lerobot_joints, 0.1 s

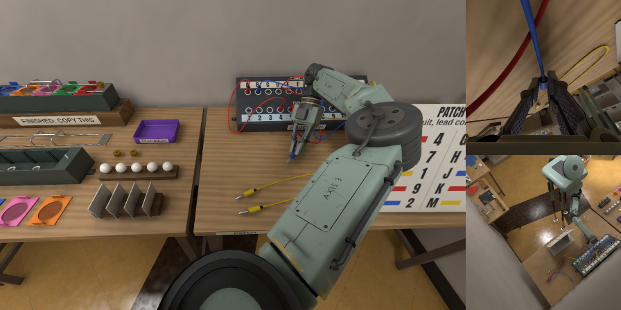R joints 54 110 -116 60 -45 113 52, 675 -243 864, -54 23 -81, -70 -65 28, 14. Torso joints 583. Base. Head -2 47. Camera 236 -3 1312, 68 -2 -73, -3 -100 0
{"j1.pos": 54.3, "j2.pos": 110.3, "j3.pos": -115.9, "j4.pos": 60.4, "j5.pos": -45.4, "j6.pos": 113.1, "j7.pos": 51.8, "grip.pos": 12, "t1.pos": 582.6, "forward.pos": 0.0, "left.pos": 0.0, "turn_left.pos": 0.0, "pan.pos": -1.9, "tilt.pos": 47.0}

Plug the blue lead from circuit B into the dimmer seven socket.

{"j1.pos": 56.0, "j2.pos": 113.7, "j3.pos": -112.4, "j4.pos": 63.0, "j5.pos": -43.8, "j6.pos": 113.7, "j7.pos": 50.2, "grip.pos": 0, "t1.pos": 582.8, "forward.pos": 0.0, "left.pos": 0.0, "turn_left.pos": 0.0, "pan.pos": -1.9, "tilt.pos": 47.0}
